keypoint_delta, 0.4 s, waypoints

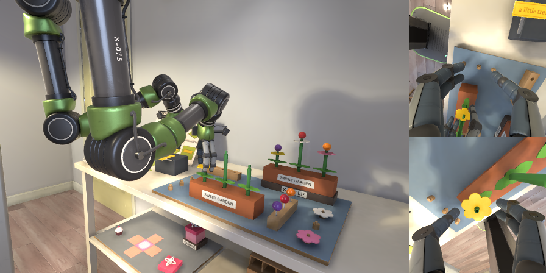R 5 223 772, 0 100 0, 32 0 -95, 65, tips 0 -42 145, 12 41 147, -12 41 147. L -117 189 882, -7 100 4, 51 0 86, 47, tips 0 33 145, 12 -31 147, -12 -32 147. Camera 1114, 0 16 99, 100 -3 0

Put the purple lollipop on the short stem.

R500492499498500509503500492t500495500i500504500m500504500 L500500500502500504497500496t500500500i500500500m500500500
